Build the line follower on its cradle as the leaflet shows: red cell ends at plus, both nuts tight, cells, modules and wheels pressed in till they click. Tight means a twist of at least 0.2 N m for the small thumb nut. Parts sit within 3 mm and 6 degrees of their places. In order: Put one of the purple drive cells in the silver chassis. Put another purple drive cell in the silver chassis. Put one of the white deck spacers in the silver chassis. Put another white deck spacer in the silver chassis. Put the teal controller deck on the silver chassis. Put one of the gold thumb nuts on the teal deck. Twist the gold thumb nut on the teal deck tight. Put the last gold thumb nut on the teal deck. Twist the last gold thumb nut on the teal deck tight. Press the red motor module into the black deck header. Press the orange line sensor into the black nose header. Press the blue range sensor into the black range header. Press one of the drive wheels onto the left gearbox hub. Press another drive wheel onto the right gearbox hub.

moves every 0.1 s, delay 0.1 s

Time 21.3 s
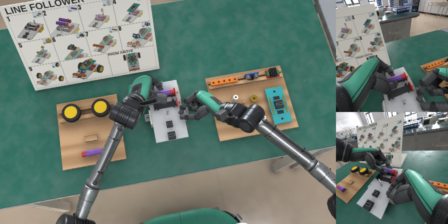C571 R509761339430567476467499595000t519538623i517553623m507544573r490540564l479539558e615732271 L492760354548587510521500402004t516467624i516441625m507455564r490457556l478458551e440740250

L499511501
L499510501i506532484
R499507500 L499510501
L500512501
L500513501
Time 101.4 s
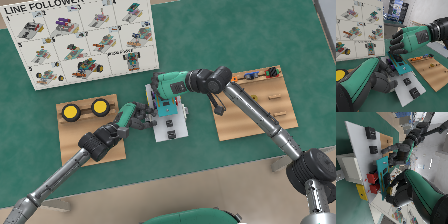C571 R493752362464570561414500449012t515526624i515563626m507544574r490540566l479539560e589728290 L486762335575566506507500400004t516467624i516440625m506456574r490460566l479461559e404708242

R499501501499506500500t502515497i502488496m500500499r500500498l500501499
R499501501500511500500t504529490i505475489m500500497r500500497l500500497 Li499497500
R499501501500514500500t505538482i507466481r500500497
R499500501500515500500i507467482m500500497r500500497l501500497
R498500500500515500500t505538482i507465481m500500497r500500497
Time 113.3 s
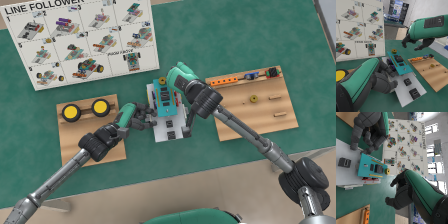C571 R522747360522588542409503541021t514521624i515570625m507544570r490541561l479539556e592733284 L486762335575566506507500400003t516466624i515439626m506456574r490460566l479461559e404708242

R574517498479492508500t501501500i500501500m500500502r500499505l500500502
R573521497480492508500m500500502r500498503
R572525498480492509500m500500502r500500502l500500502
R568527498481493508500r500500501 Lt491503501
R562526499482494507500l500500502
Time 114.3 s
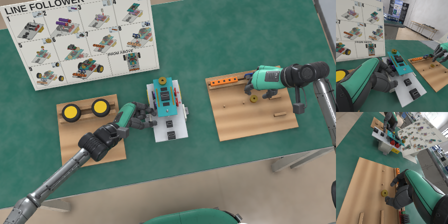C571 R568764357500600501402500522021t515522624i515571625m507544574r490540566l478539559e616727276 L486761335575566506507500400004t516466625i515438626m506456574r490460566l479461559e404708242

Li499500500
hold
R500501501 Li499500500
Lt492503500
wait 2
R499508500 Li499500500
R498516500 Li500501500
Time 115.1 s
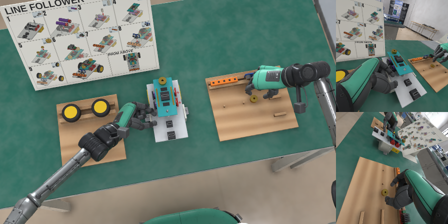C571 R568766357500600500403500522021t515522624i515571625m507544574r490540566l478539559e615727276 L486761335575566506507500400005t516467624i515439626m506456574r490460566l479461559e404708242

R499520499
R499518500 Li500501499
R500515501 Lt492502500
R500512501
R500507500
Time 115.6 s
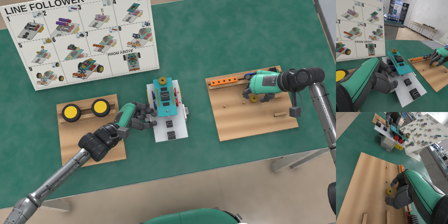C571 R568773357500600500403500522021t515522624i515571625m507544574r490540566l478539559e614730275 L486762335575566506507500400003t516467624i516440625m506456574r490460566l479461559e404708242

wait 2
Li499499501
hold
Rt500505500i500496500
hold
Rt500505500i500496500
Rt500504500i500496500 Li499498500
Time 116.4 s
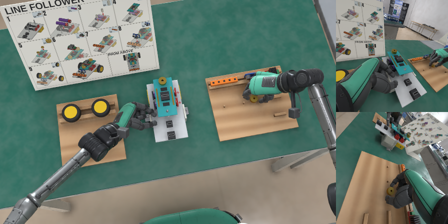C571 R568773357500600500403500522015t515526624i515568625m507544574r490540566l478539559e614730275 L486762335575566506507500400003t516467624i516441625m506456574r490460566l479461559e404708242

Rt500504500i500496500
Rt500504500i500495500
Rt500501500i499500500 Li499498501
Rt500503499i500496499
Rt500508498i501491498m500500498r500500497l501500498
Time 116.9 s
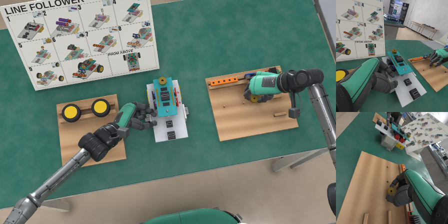C571 R568773357500600500403500522010t515529625i515565626m507544574r490540566l478539559e614730275 L486762335575566506507500400003t516467624i516441626m506456574r490460566l479461559e404708242

Rt501511497i502488497m500500497 Li499497500
R499493501m500500497r500500497l501501497
R497478500500499500500t501512497i502488497m500500497r500500497 Li499496500
R484466498500495500500m500500497r500500497l501500498 Lt491503500
R464462493500488500500m500500497r500500497l500500498
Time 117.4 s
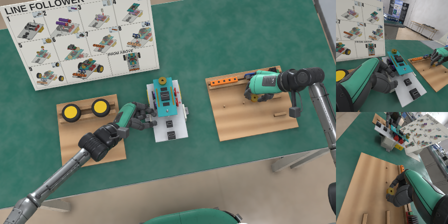C571 R567768356500600500402500521009t515530624i515563626m507544570r490540562l479540556e615728276 L486762335575566506507500400003t516467624i516440625m506456574r490460566l479461559e404708242

R446464488500483501500
R437468486500480501500m500500497r500500497l500500498 Lt491504500
R433472485499479501500
R431476485499478500500m500500497r500501498l500501498 Li499499501
R431479484500478500500
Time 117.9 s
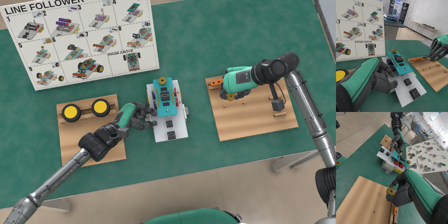C571 R539751349499600501401499490009t515530624i516563626m507544565r491540558l479540553e600726287 L486762335575566506507500400004t516467624i515439625m506456574r490460566l479461559e404708242

R430483484500477501500m500501498l500501499
R431486484500478501500r499501499l500501499
R433489485500479501500
R446496488500483501500
R466506492500489500500r500502499e477490507
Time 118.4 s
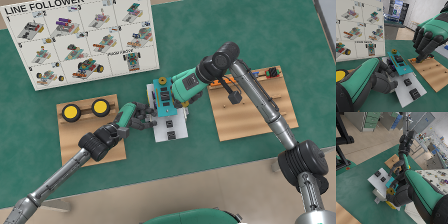C571 R502744340499600500413499451009t515530624i516563626m507545563r490542556l478542551e576721297 L486762335575566506507500400004t516467624i515440626m506456574r490460566l479461559e404708242

R485512497500495500500e494494504
R496509500
R499504501500500501500 Lt491503500
hold
hold
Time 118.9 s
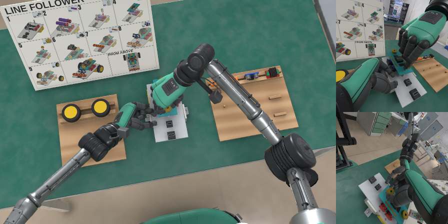C571 R498747339499600501415500447009t515530624i516563626m507545563r490543556l478542551e574719298 L486762335575566506507500400004t516467624i515440626m506456574r490460566l479461559e404708242

Lt492502500
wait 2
R500502501 Li500497500
R500504501
R501505501
R501504501 Li499498500
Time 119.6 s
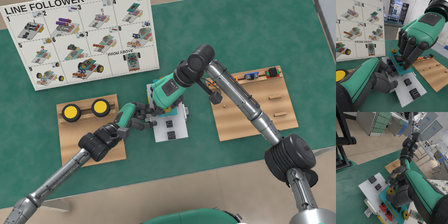C571 R498749339499600501415499447009t515530624i516563626m507545563r490543556l478542551e574720298 L486762335575566506507500400004t516466624i516439625m506456574r490460566l479461559e404708242

R500504501 Li499499500
R500504501
R500504501
R500504501
R500504501 Li499500500
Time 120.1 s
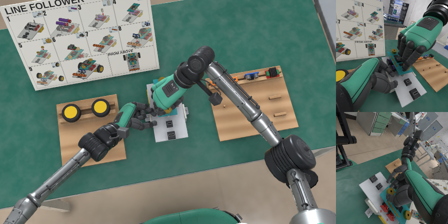C571 R498750339499600501415499447009t515530624i516563626m507545563r490543556l478542551e574720297 L486762335575566506507500400004t516466624i515439625m506456574r490460566l479461559e404708242

R500504501
R500500501
hold
Li499501500
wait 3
R500501501500513500500
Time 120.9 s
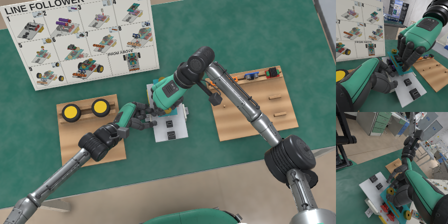C571 R498750339499600501415499447009t515530624i516563626m507545563r490543556l478542551e574720297 L486762335575566506507500400004t516467624i515439625m506456574r490460566l479461559e404708242

R500502501500527500500
R500502501500537500500 Li500501500
R500501501500540500500t503512497i501489496
R500501502500537501500
R500501502500530501500
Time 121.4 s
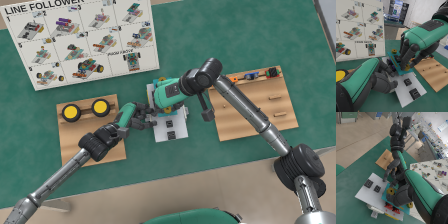C571 R498750339499600501400499496009t515530624i515563626m507545563r490543556l478542551e584728291 L486762335575566506507500400004t516467624i516439626m506456574r490460566l479461559e404708242

R500501501500518500500
R500501501
hold
hold
R500501501500498500500t501506499i501494499
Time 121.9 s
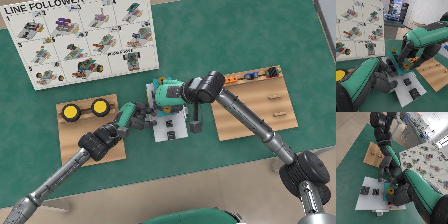C571 R498750339499600501402499517009t516531624i515564625m507545563r490543556l478542551e586730289 L486762335575566506507500400004t516467624i516440626m506456574r490460566l479461559e404708242

R500501501500495500500t499500500i500500501
R500501501500489500500t500499500i500501500 Li499501500
R501502502499484499500t500498500i500501500
R504502502499482499500t500498500i500502499
R508501503499484500500t500498500 L500508499
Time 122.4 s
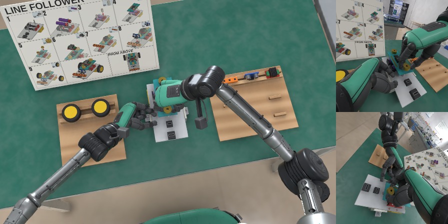C571 R499751339500600501400500495014t516528625i515569626m507545563r490543556l478542551e584728292 L486762335575566506507500400004t516467625i516440626m506456574r490460566l479461559e404708242

R508501509499490500500
R505501514
R497501514i501494499
R488500510i501493499
R482500502 Li499500499
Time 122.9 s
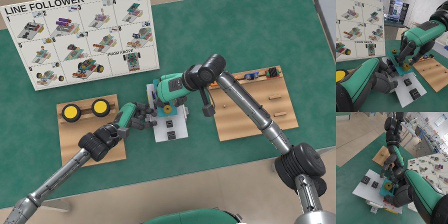C571 R497751344500600500401500489014t516527625i515566625m507545563r490543556l478542551e580725294 L486762335575566506507500400004t516467625i516440626m506456574r490460566l479461559e404708242

R483499496t500499500i500499500m500499505r500498504l500499501
R491500491i500501501m499499506l501498505 Lt491502499
R499500490m499500506r500497504 Lt491502499i499499500
R503501487500500500500i500501500r500498503
R502500485t506504500m500500502r500500502l500500502
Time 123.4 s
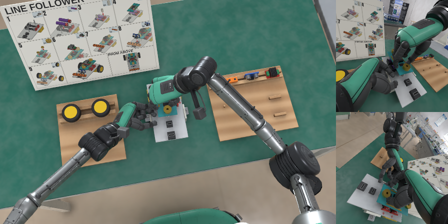C571 R495751340500600501401500489019t510522625i515567626m506544570r490540561l479540556e579726294 L486762335575566505507500400004t516467624i516441625m506456574r490460566l479461559e404708242

R499500484t507506499r500500502 Li499498501
R498500485t508508499m500499501l500500501
R504500489t506510498r500500501 Lt491501500
R512500495t503509498m500500501r500501501
R518501502t499501500m500500502r500500502l500500501 Li499498500
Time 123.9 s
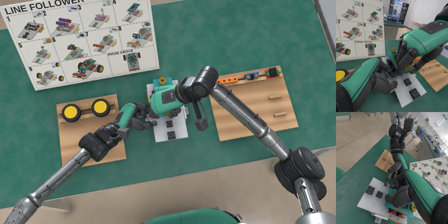C571 R497751334500600500401500489011t518529623i515568625m506544571r490540563l478540557e583728291 L486762335575566506507500400003t516467624i516440625m506456574r490460566l479461559e404708242

R518500508t497497501r500500502
R509501510m500500502r500500502l500500501
R501501512l500500501 Li499498501
R497501513t499499500m500500501
R498500517m500500501
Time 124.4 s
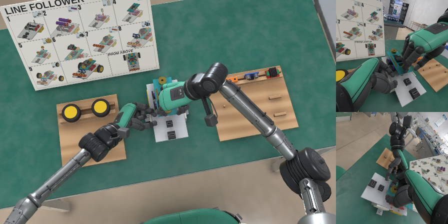C571 R500751338500600500401500488016t515526624i516571626m506543574r490540566l478540559e584727292 L487762335575566506507501400003t515466624i515439626m506456574r490460566l479461559e404708242

R500501519i498497500
R501501517i499494499 Lt492502501
R496501512i500492499 L499509500t492502501
R488501507i500492498 Li499498500
R482500500i500496499 L500508499
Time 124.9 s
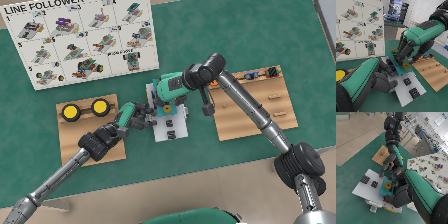C571 R497751344500600500401500489013t515526624i515565625m506543574r490540566l478540559e580725294 L486762335575566506507500400003t516466625i515439626m506456574r490460566l479461559e404708242

R483500496i500501500
R491501492 Lt491503500
R499500490l501500501
R502500487t503503500 Lt491503499
R502500485t506504500
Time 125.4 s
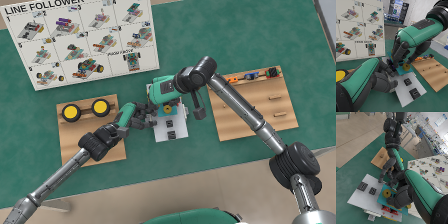C571 R495751340500600501401500489019t509521625i515567625m506543574r490540566l479539560e579726294 L486762335575566505507500400004t516467625i515439626m506456574r490460566l479461559e404708242

R499500484t508506500 Lt492503499
R498500485t508509499 L500507499t492503500i499499500
R504500490t506511498
R513501495t503509498
R518501502t499500500 L500508499i499500500
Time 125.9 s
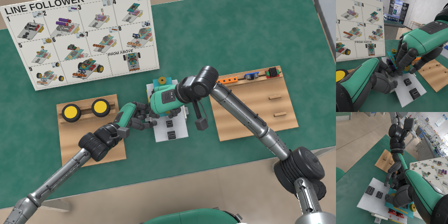C571 R498751334500600500401500489009t519531623i515567625m506543574r490540566l479540560e583728291 L486762335575566506507500400004t516467624i515439625m506456574r490460566l479461559e404708242

R517500507t497497501
R509500510t497496501
R501501511
R497501513
R498500517
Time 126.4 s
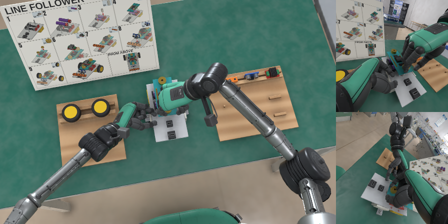C571 R500751338500600500401500488014t516527624i516569626m506543574r490540566l479540560e584727292 L486762335575566506507501400003t516466624i515439626m506456574r490460566l479461559e404708242

R501501519i499498500 Li499501500
R502501517i499494499
R496501512i500493499 L499509499
R488500507i500492499
R482500500i500497500 L500508499
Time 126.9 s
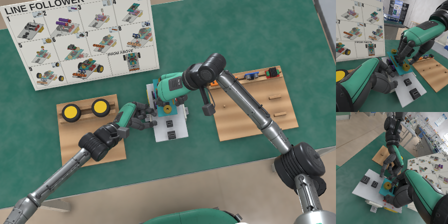C571 R497751344500600500401500489013t515526624i515566625m506543574r490540566l479540560e580725294 L486762335575566506507500400004t516467624i515440626m506456574r490460566l479461559e404708242

R483500495i500501500
R490501491
R499500490
R502500487
R502500485t506504500 Li500500499
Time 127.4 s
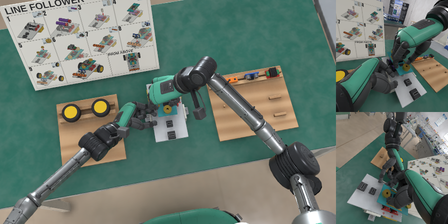C571 R495751340500600501401500489019t510521625i515567625m506543574r490540566l479540560e579726294 L486762335575566505507500400004t516467624i516440626m506456574r490460566l479461559e404708242

R499500484t507506499
R498501485t508509499
R504500490t506511498 Li500499500
R512500495t503509499 Li500499501
R512500498t499500500 L500507499
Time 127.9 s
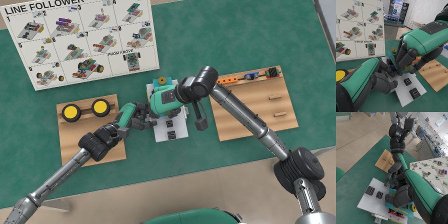C571 R498751334500600501401500489010t518530624i515567625m506543574r490540566l479540560e583729291 L486762335575566505507500400003t516466624i516440625m506456574r490460566l479461559e404708242

Rt497497501 L500507499
L500508499
hold
Rt499499500 Li499499500
R504501503
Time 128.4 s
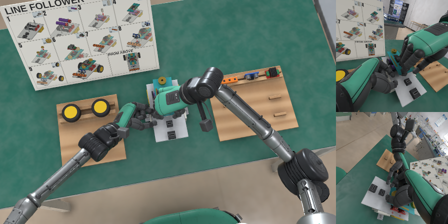C571 R498751334500600500401500489013t515527624i515567625m506543574r490540566l479540560e584729291 L486762335575566506507500400003t516466624i516440625m506456574r490460566l479461559e404708242

R512501506
R514502509 Li499498501
R507501511
R499501513
R497500516
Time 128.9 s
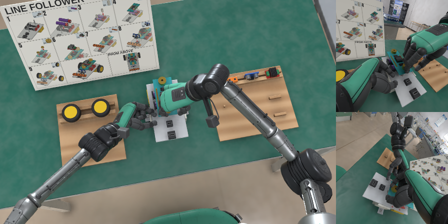C571 R501751337500600500401500488014t515526624i516567625m506543574r490540566l479540560e585728291 L486762335575566506507501400002t516466624i516440626m506456574r490460566l479461559e404708242

R499500519
R502501520
R500501516i499491499 Li499498500
R493501511i500490499 Lt492504501
R485500504i500490499
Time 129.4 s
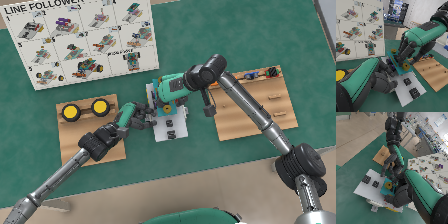C571 R500751344500600500401500489014t515526624i515568626m506543574r490540566l479540560e581725294 L486762335575566506507500400003t516467624i516440626m506456574r490460566l479461559e404708242

R481500497i500496499
R486500493i500501500
R495501491i500503500
R502500489
R503500486t505504500 L501508499
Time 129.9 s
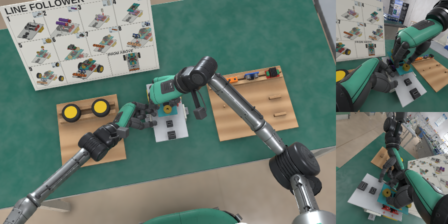C571 R495751340500600501401500489017t510523625i515567625m506543574r490540566l479540560e579726293 L486762335575566505507500400004t516467625i515440626m506456574r490460566l479461559e404708242

R501500485
R498500485t508506499
R501500488t506508499 Lt492504500
R509501492t503507499 Lt492504499
R517501499t499500500
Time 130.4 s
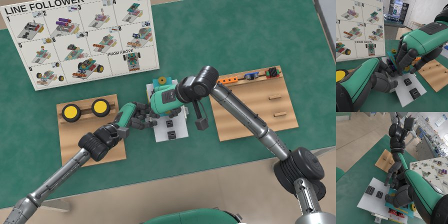C571 R497751334500600500401500489011t518529624i515567625m506543574r490540566l479540560e583729291 L486762335575566506507500400004t516467625i515439626m506456574r490460566l479461559e404708242

R519501505t498498500 Li500499499
R513500509t498497500 Lt492504500
R504500511t498499500
R498500512 L499507499
R497500515 Li499500501
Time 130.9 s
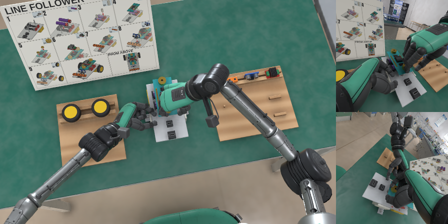C571 R501751337500600500401500488014t515527624i516569626m506543574r490540566l479540560e585728291 L486762335575566506507500400004t516466624i516438625m506456574r490460566l479461559e404708242

R500500518
R503501520 L499508500
R500502516i499492499 L500509500
R492501511i499489499 Lt492503501
R485500503i500490499
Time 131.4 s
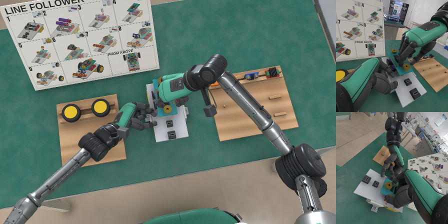C571 R499751344500600500401500489013t515527624i515566625m506543574r490540566l479540560e581725294 L486762335575566506507500400004t516468624i516440625m506456574r490460566l479461559e404708242

R481500497i500496499 L500508499
R486500493i500501500 Lt491502500
R495501491i500503500
R502501489
R503501486t505503500
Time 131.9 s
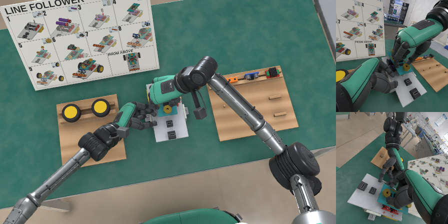C571 R495751340500600501401500489017t510523624i515567625m506543574r490540566l479540560e579726293 L486762335575566505507500400004t516467625i515440625m506456574r490460566l479461559e404708242

R501500485
R498500485t508506500 L500507499
R501500488t506508499
R509501492t503507499 L500508499
R517501499t499500500
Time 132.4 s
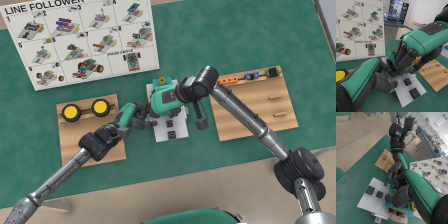C571 R498751334500600501401500489011t518529624i515567625m506543574r490540566l479540560e583729291 L486762335575566506507500400004t516467625i515439626m506456574r490460566l479461559e404708242

R519501505t497498500
R513500509
R504500511
R498500512
R497500515 Li500501500
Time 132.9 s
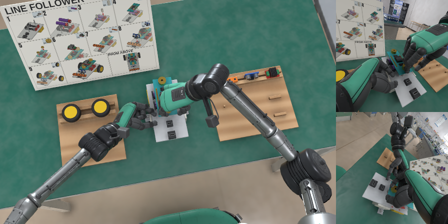C571 R501751337500600500401500488014t515527624i516569625m506543574r490540566l479540560e585728291 L486762335575566506507500400003t516466625i515439626m506456574r490460566l479461559e404708242

R500500518 Lt492503499i500501500
R503501520i498496500
R500502516i499492499
R492501511i500489499 L499508499
R484500503i501490498 Lt491501500
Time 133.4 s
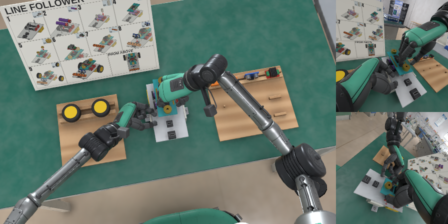C571 R499751344500600500401500489013t515527624i515566625m506543574r490540566l479540560e581725294 L486762335575566506507500400004t516468624i516441625m506456574r490460566l479461559e404708242

R481500497i500496499
R486500493i500501500
R495500491i500503501 L500509499t491501500i499499500
R501500488t501501500 L500508499
R503501486 Lt491500499
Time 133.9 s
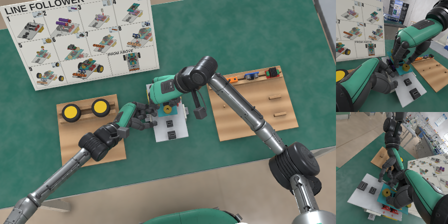C571 R495751341500600501401500489017t510523624i515566626m506543574r490540566l479540560e579726293 L486762335575566506507500400004t516467624i516440625m506456574r490460566l479461559e404708242

R501501485t506504500
R498500485t507506500
R501500488t506508500 Lt491500500
R509501492 Li499499500
R513501497t500501500e514500498
